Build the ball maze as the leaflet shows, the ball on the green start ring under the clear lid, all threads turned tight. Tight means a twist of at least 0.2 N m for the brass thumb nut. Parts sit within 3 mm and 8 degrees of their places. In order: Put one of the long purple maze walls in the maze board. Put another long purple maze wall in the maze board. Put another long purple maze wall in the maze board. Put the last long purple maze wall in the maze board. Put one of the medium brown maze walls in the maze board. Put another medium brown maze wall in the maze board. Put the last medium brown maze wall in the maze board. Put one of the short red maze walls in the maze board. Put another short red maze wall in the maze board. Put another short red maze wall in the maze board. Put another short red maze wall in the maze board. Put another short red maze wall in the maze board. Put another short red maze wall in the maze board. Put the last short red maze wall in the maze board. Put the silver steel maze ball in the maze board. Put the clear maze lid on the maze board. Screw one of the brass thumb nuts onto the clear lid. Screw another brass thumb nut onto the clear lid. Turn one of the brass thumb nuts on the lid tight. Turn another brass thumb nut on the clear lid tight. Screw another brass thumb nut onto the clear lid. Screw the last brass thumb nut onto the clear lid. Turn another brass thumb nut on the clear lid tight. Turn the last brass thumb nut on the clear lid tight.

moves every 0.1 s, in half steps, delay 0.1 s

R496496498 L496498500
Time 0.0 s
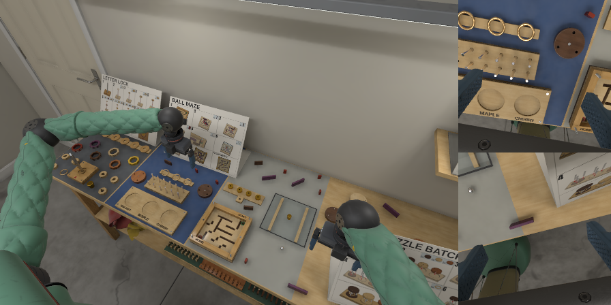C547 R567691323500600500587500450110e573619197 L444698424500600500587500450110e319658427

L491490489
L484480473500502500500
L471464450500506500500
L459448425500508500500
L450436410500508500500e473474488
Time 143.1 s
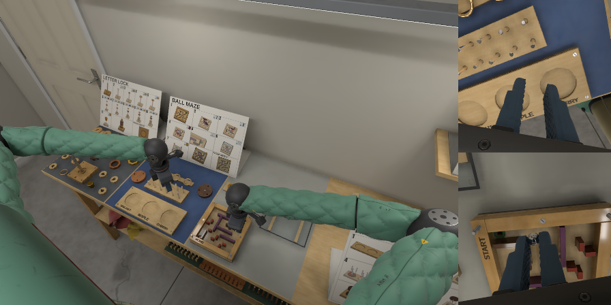C547 R499733367501600499457500410012e605638312 L430716405500600500547500412022e307635393

R500516498502504500500
R500504494
hold
hold
R500506500
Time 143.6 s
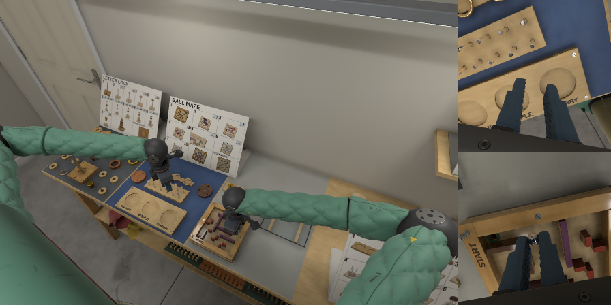C547 R499737367500600500454500411012e604640312 L430716405500600500547500412022e307635393

R500516498
R500524498
R500526496
R500522496
R500514498
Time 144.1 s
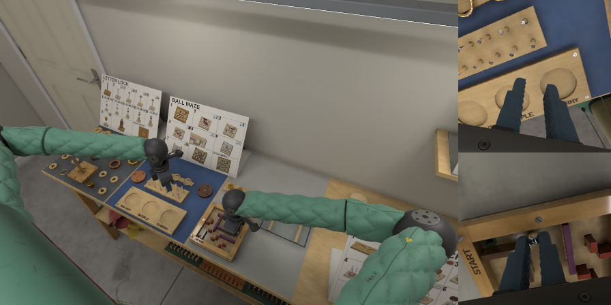C547 R498743367500600500454500411012e603644313 L430716405500600500547500412022e307635393

R500508498
R500504498500500500510
R500500496500500500506
hold
hold
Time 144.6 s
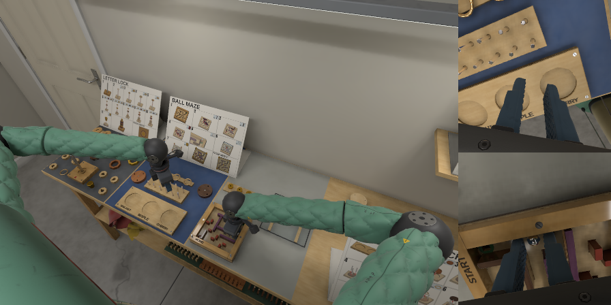C547 R498744367501600500454500411018e603645313 L430716405500600500547500412022e307635393

R502496498
R500488498
R500480498
R500472498
R502470496500496500503
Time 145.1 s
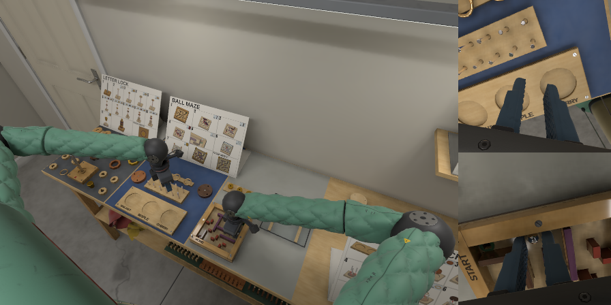C547 R498741367500600500454500411018e604643313 L430716405500600500547500412022e307635393

R502478494500478500500
R503488490500456502500e500478504
R505492488500434502500
R507492484500422500504
R505494484500416500500
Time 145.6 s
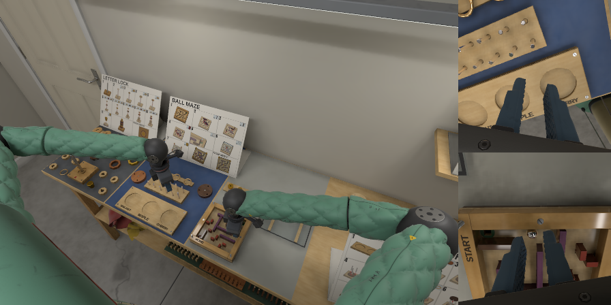C547 R499738365500600500488500401025e604637312 L430716405500600500547500412022e307635393

R505496484500412500500e495474508
R507498484500410500500e495472508
R507496484500412500504e498470506
R505500482500414500500e496480506
R505498484500418500500e496480506
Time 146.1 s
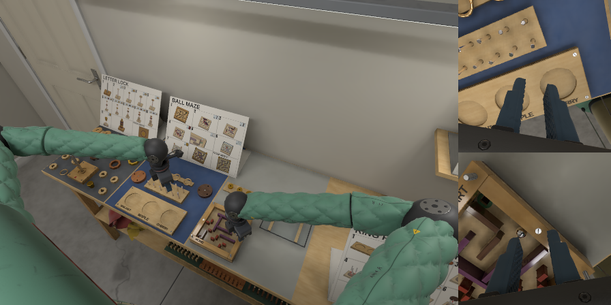C547 R501738362500600500562500421029e604629313 L430716405500600500547500412022e307635393

R505500488500434500500e496486506
R503500492500456500500
R500500494500478500500
hold
hold
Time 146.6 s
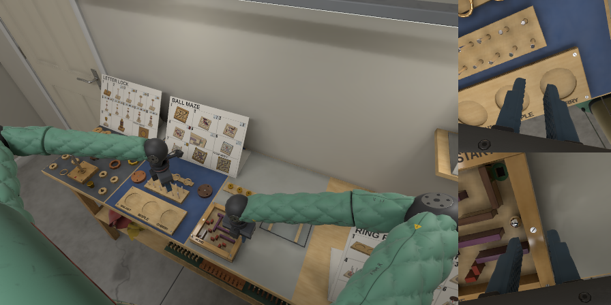C547 R501738360500600500589500454029e604627314 L430716405500600500547500412022e307635393

R502508498
R502520498
R500526498
R502524498
R504514502
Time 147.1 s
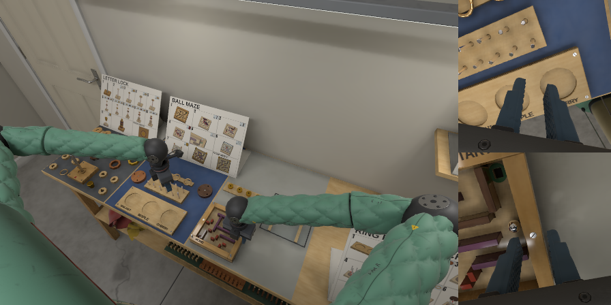C547 R501742360500600500589500454029e603630314 L430716405500600500547500412022e307635393

R507504511
R511498519
R514498523
R516498527
R516496529
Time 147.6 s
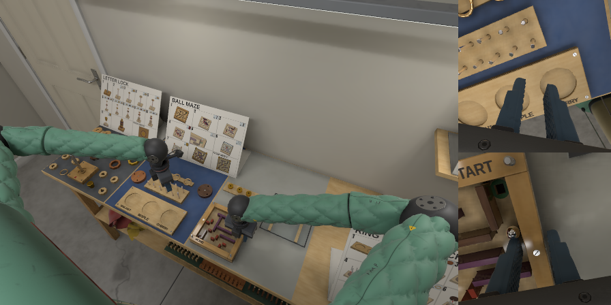C547 R504744365500600500589499454029e603630314 L430716405500600500547500412022e307635393

R516498529e493496510
R514498525
R513498521
R511494515
R506490504
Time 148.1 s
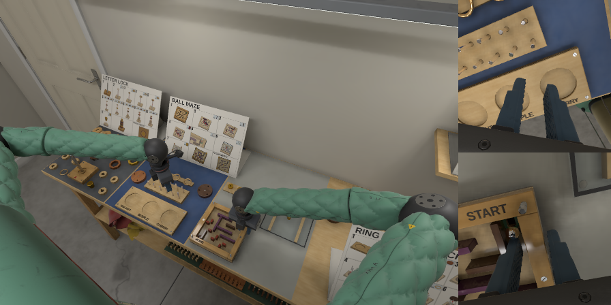C547 R507744372500600500589500454029e603629315 L430716405500600500547500412022e307636393

R502482500
R500468498
R498452500
R491440521
R485438539
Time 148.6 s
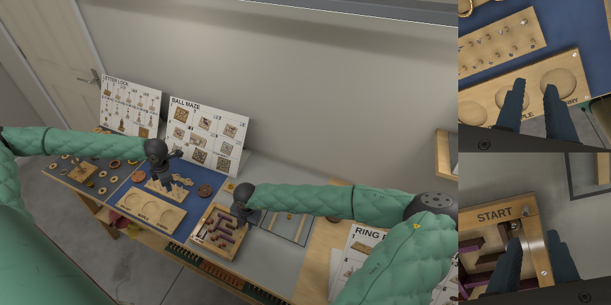C547 R507735374500600500589500454029e603624314 L430716405500600500547500412022e307636393

R488458533
hold
hold
hold
hold
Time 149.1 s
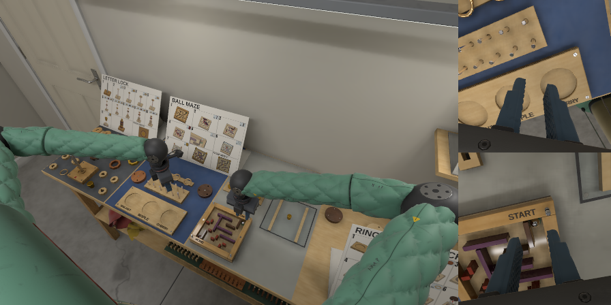C547 R505730379500600500589500454029e601622316 L430716405500600500547500412022e307636393

hold
R506484498500496500500
R518470499500492500503e505482492
R552460502500478500500
R584464504500462500504
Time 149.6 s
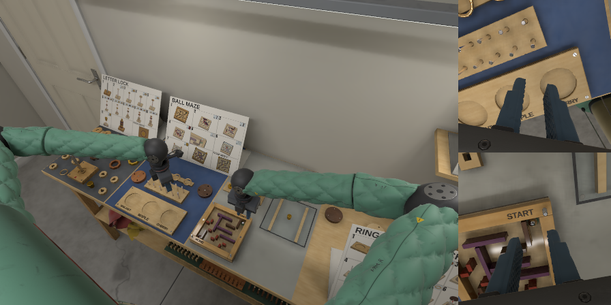C547 R508726379500600500591499458032e604618313 L430716405500600500547500412022e307636393

R608474505500452502500
R616484506500448500500e540494441
R616496506500446500500e534498446
R612504506500446500503e532504448
R604512505500450500500e525516458
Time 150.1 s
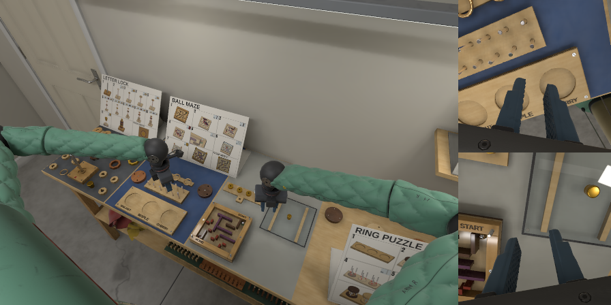C547 R536722381500600500600500501036e615615295 L430716405500600500547500412022e307636393

R590512506502458500500e520514465
R566512502502470500500
R542506499500480498500
R518502497
hold
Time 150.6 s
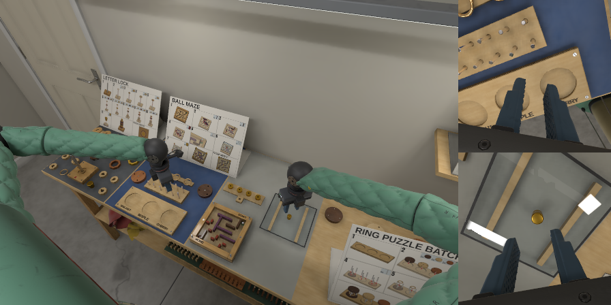C547 R554725382500600500595500530036e619616288 L430716405500600500547500412022e307635393

hold
R500496498
hold
hold
hold
hold
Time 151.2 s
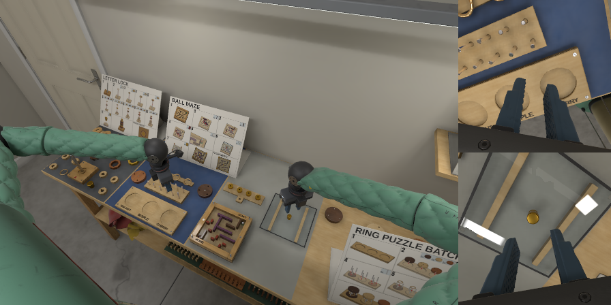C547 R554725382500600500595500530036e619616288 L430716405500600500547500412022e307635393

hold
R500530496
R500560496
R498574500
R497562508
R498548506e486530529
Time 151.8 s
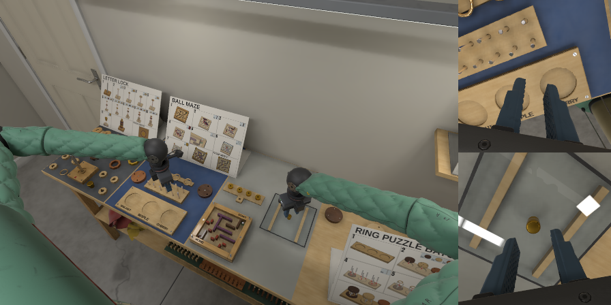C547 R553737383500600500595500530036e618624292 L430716405500600500547500412022e307635393

R500532500
R500514498
R500506496502500500464
hold
hold
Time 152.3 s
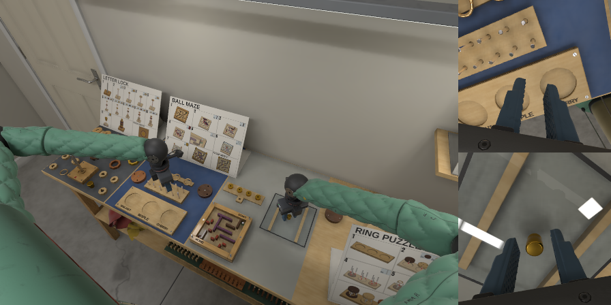C547 R553744384500600500595500530019e617626293 L430716405500600500547500412022e307635393

hold
R502494498 L504498498500498500500
R502480498 L516500501500490500500
R500460496 L536502508500478500504
R500424494 L567506517500458500500
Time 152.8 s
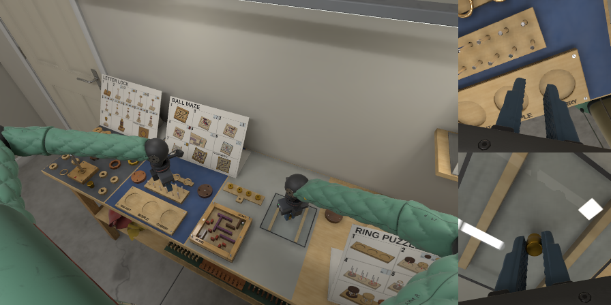C547 R553741384500600500595499530017e618624292 L432716406500600500551500414022e310636395

R495398492e503452488 L597512525500440500506
R465394486e496450500 L616514530500428500500
R427412481e487460519 L620516534500422500503
R397448479e473478546 L618516534502424500500
R379474478e464490564 L620516534502422500503
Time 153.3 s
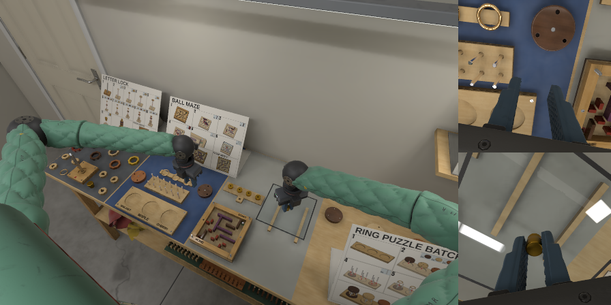C547 R544720381500600501595499530017e616613292 L458721414500600499590500456031e337641410

R369492477e457504575 L622516534502422500500
R369500477500498502500e450510581 L618518534500424498500
R371504477e446512583 L608520529502430498500
R373508477 L591522522502442498500
R377512478 L555524512502464500500
